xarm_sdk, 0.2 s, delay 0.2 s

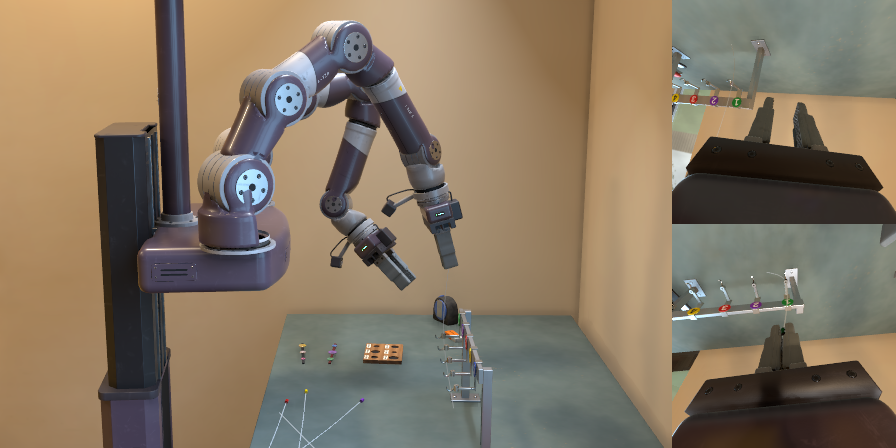R 466 18 1104, 27 0 -96, 0 100 0, 6. L 405 189 1019, 65 -31 -70, 43 90 0, 30. Camera 126 -1764 1556, 6 98 -21, 100 -7 0
right.set_servo_cartesian([466.0, 18.1, 1103.9, 179.8, 15.4, 179.9])
right.set_gripper_position(58)
left.set_servo_cartesian([404.7, 189.1, 1019.1, -179.6, 45.8, 154.9])
left.set_gripper_position(271)

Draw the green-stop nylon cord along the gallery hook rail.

right.set_servo_cartesian([469.9, 8.7, 1190.8, 180.0, 15.1, 180.0])
right.set_gripper_position(0)
left.set_servo_cartesian([407.2, 118.2, 1020.2, -179.6, 45.7, 140.1])
